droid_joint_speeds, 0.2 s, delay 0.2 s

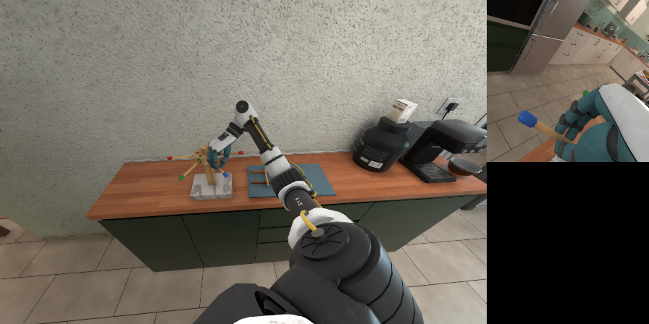R joints 41 42 82 97 -112 -57, 472 -330 225, -4 28 -96, 13 95 28, 4, tips 15 37 124, 24 56 125, 6 57 125, -10 43 56, -22 42 51. Torso joints 457. Base. Head -44 40. Camera 51 -64 659, 55 -53 -65, -69 -72 0

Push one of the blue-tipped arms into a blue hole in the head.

[-0.11, 0.16, -0.31, 0.55, 0.32, -0.15, 1.00, 0.000, 0.000, 0.000, 0.000, 0.000, 0.000, 0.000, 0.000, 0.000, 0.000, 0.000, 0.000, 0.000, 0.000, 0.000, 0.000, 0.000, 0.000, 0.00, 0.00, 0.00]
